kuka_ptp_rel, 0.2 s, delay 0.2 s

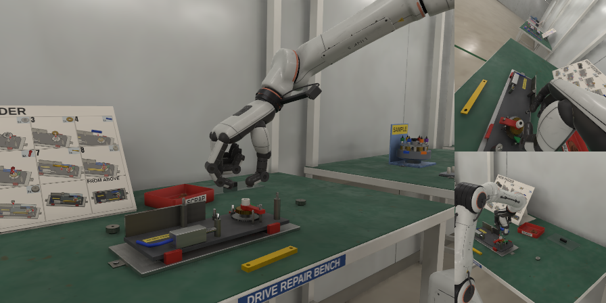R joints -38 14 102 26 58 -94, 433 446 90, 0 1 -100, -6 100 1, 13, tips 24 42 155, 25 91 157, 9 61 105, -14 57 94, -30 55 85. Torso joints 367. Camera -282 726 259, 94 -33 -12, -33 -94 0

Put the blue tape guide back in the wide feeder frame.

PTP_REL {A1 -1.98, A2 0.81, A3 -0.87, A4 -2.17, A5 -6.06, A6 12.82}
GRIP(13.0)
